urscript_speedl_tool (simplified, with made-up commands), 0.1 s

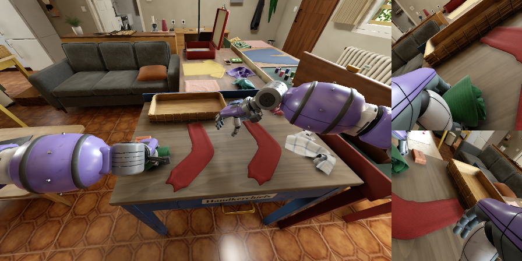R 128 389 393, 0 100 0, -77 0 64, 53, tips 15 13 124, 21 80 125, 4 81 125, -13 80 122. L -157 447 289, 0 100 7, 14 7 -99, 19, tips 15 -28 125, 21 -62 125, 4 -62 125, -12 -58 122. Base. Head -5 45. Camera 1267, 0 71 71, 100 0 0

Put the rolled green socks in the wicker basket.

right: speedl(in_tool([0.000, 0.000, 0.000, 0.00, 0.00, 0.00]), a=5)
right: rq_move(116)
right: set_thumb([0.000, 0.000, 0.000])
right: set_index([0.000, 0.000, 0.000])
right: set_middle([0.000, 0.000, 0.000])
right: set_ring([0.000, 0.000, 0.000])
left: speedl(in_tool([0.003, -0.011, -0.044, 0.00, 0.00, 0.00]), a=5)
left: rq_move(214)
left: set_thumb([0.000, 0.000, 0.000])
left: set_index([0.000, 0.000, 0.000])
left: set_middle([0.000, 0.000, 0.000])
left: set_ring([0.000, 0.000, 0.000])
set_base([0.000, 0.000, 0.00])
set_head([0.00, 0.00])
